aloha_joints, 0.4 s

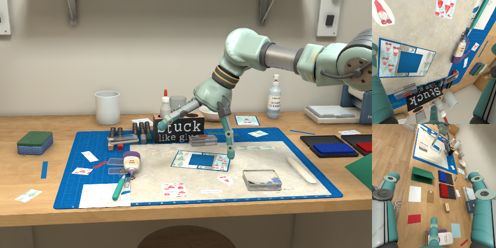R joints 37 46 -60 129 -138 49 -105, 408 -19 231, 30 81 -51, 95 -32 5, 142, tips 0 -82 147, 71 41 147, -71 41 147. L joints 48 18 42 46 122 81 64, 553 640 83, 13 46 -88, -62 73 29, 142, tips 0 108 127, 94 -54 130, -95 -55 129. Torso joints 437. Camera -441 781 446, 94 -12 -32, -12 -99 2
[0.829, 0.322, 0.727, 0.796, 2.124, 1.421, 1.114, 1.00, 0.000, 0.108, 0.127, 0.094, -0.054, 0.130, -0.095, -0.055, 0.129, 0.653, 0.800, -1.050, 2.260, -2.409, 0.863, -1.838, 1.00, 0.000, -0.082, 0.147, 0.071, 0.041, 0.147, -0.071, 0.041, 0.147, 0.437]

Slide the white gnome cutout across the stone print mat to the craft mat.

[0.644, 0.398, 0.690, 1.036, 2.133, 2.021, 0.402, 1.00, 0.000, 0.109, 0.127, 0.095, -0.055, 0.129, -0.095, -0.055, 0.129, 0.653, 0.800, -1.050, 2.258, -2.408, 0.863, -1.839, 1.00, 0.000, -0.082, 0.147, 0.071, 0.041, 0.147, -0.071, 0.041, 0.147, 0.437]
